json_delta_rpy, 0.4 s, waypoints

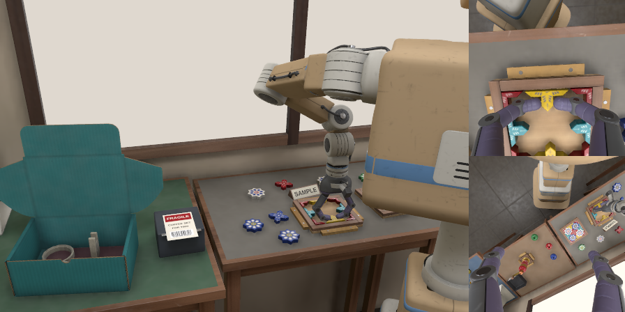R 343 -53 512, 0 0 -100, 0 100 0, 126, tips 0 -74 146, 0 74 147. L 232 298 12, -7 -5 -100, -57 82 0, 16, tips 0 17 130, 0 -15 131. Base. Camera -889 173 732, 84 33 -43, 37 -93 1

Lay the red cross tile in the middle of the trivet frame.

{"right": {"position": {"x": 0.1, "y": 0.1, "z": 0.0}, "rotation": {"roll": 0.1, "pitch": -0.1, "yaw": 0.0}}, "left": {"position": {"x": 2.5, "y": 3.4, "z": 21.4}, "rotation": {"roll": -0.1, "pitch": 0.0, "yaw": 0.6}, "grip": 0.29, "thumb": {"thumb_x": 0.0, "thumb_y": 10.5, "thumb_z": -0.1}, "index": {"index_x": 0.0, "index_y": -12.0, "index_z": 0.0}}, "base": {"forward": 0.1, "left": 0.1, "turn_left": 0.0}}
